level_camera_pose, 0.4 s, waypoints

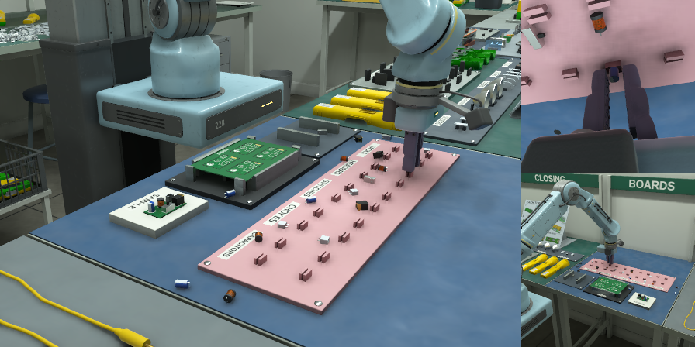R 219 294 757, 0 100 0, 53 0 85, 13. Base. Camera 319, 0 38 92, 100 0 0
R555574439500600500553500585013 B500500500

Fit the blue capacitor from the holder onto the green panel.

R555574439500600500553500585001
